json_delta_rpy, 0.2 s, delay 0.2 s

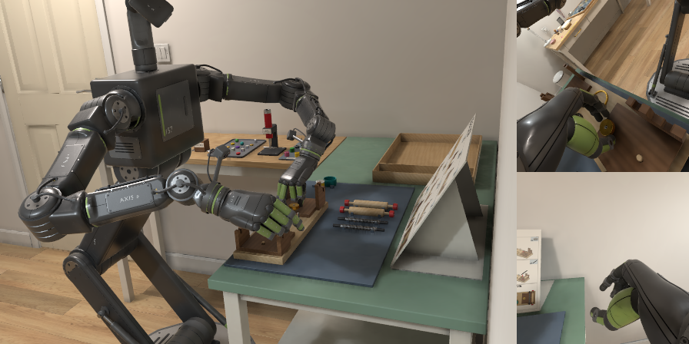R 562 -340 175, 55 46 -70, 82 -44 36, 19, tips 15 23 124, 16 71 126, 7 44 74, -10 40 66, -22 39 59. L 418 38 55, 0 0 -100, 44 90 -1, 31, tips 16 -23 124, 24 -70 125, 6 -70 125, -10 -41 63, -22 -40 58. Base. Camera 927 -1214 608, -41 85 -31, 91 41 -9

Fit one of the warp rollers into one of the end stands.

{"right": {"grip": 0.20}, "left": {"position": {"x": 0.4, "y": -0.1, "z": 8.9}, "grip": 0.32, "little": {"little_x": 0.5, "little_y": 0.5, "little_z": 1.1}}}
